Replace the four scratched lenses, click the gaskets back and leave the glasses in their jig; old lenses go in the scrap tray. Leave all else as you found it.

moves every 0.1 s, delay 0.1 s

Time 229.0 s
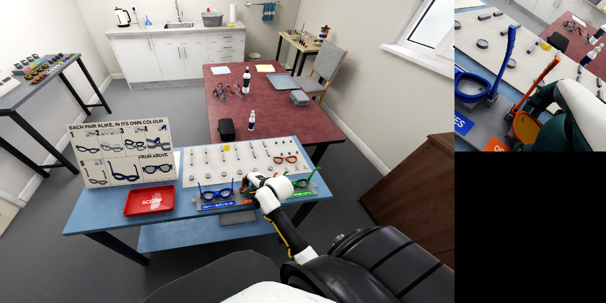C547 R523672349481598501473493596042t515517625i524574626m506573626r490540566l479539559e566632250 E477547

Rt501518497i499490498m500494498r500500497l501500497
Rt501519496m500493498r500500497
Ri499490498m500492498r500500497l501501497
Rr500500497l501500497
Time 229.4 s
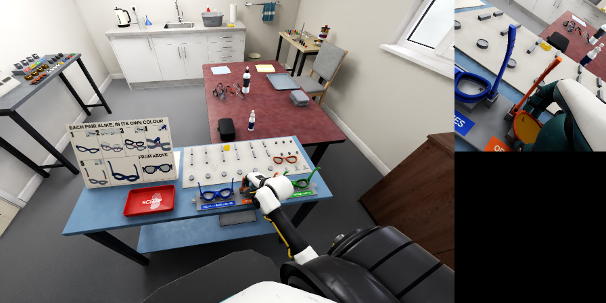C547 R523672349481598501473493596039t515519624i524573626m506573625r490540563l479539557e566632250 E477547

R499495500r500500497
R499488500r500500497l500500498
R498483502
R497483507r500501498l500501498
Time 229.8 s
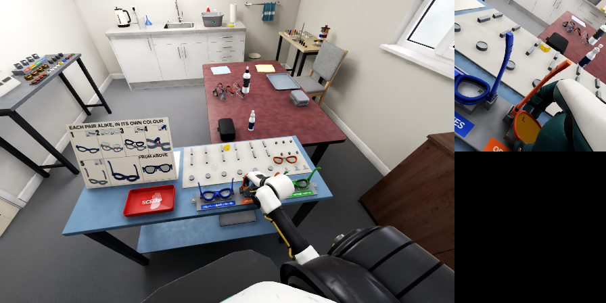C547 R523670349481598501473493596039t515519624i524573625m507572625r491540559l479539554e566632250 E477547

R494488516
R491495526500500499500
R488500532r499501498l500501499
R487501535500500498500
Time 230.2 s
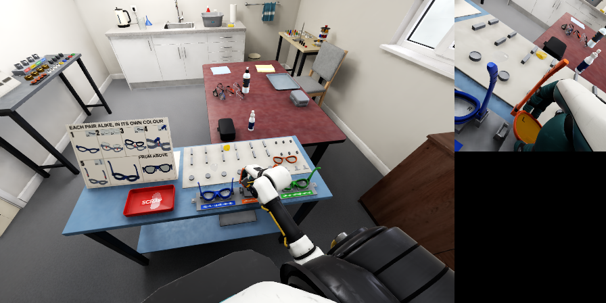C547 R521666357481598501473494596039t515519624i524573625m507572625r491541558l479540552e563633257 E477547

R487501536
R488501536501500498500
R489501532501500498500r500502499l500501499
R490500525
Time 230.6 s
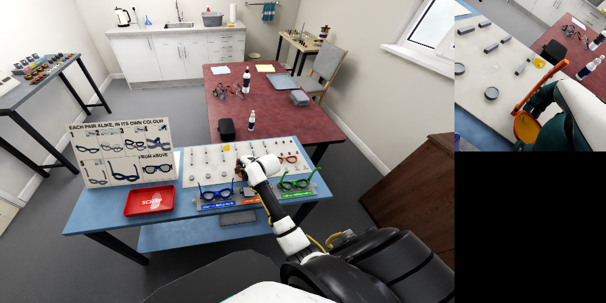C547 R517667369483599501473494596039t515519624i524573625m507572625r490541556l479541551e553634269 E477547

R493500516500501499500
hold
hold
R500498499
